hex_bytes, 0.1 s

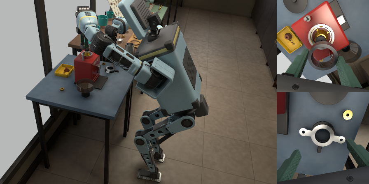R -121 960 1715, 0 100 -1, -19 1 98, 95. L -279 775 1535, -1 100 -1, 52 0 -85, 58. Base. Camera 1837, 5 59 80, 100 -9 0

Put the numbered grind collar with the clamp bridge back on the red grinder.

8017FF8EB7FB8066C32248467E280380080080090D800800800
